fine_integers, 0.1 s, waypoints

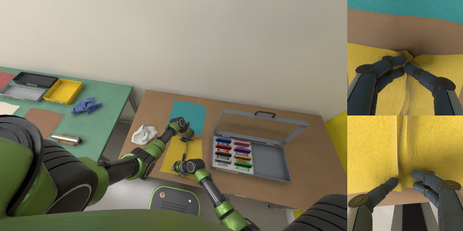R 282 6 857, 0 0 -100, -2 -100 0, 23, tips 0 -21 146, 12 19 147, -12 20 147. L 505 -1 854, 0 0 -100, -2 -100 0, 0, tips 0 6 141, 12 -8 144, -12 -7 144. Base. Camera 99 13 1825, 52 10 -85, 19 -98 0
28218,581,85733,31409,-388,47,2338,0,-2073,14562,1151,1934,14686,-1152,2017,14661,50538,-148,85432,-31404,367,-3,0,0,649,14117,1152,-758,14364,-1151,-733,14382,0,0,0

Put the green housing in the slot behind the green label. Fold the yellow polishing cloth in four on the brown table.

28178,458,85413,31333,-393,-19,2878,0,-2406,14707,1152,2076,14714,-1151,2252,14803,50566,-136,85375,-31405,365,8,0,0,-185,13868,1151,27,14159,-1152,101,14172,-10,-29,0
